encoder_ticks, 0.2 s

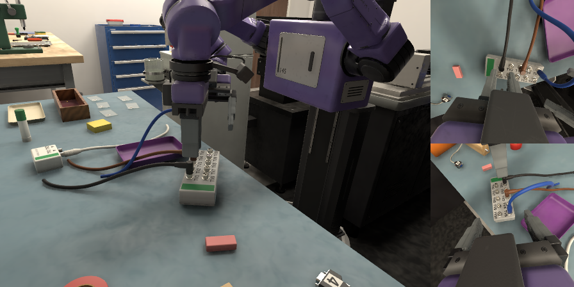R joints 115 11 64 97 73 26 -143, 524 158 888, 39 66 -64, 86 -52 0, 94. L joints 133 -9 -17 68 43 -81 -22, 614 276 896, 0 0 -100, -52 -85 0, 26. Torso joints 610. Camera 800 707 1115, -43 -80 -41, -89 46 3
3358,2174,2773,3153,2874,2348,415,94,3559,1950,1851,2821,2539,1124,1801,26,610

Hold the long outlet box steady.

3350,2163,2772,3139,2875,2345,413,94,3556,1951,1851,2820,2538,1127,1800,26,610
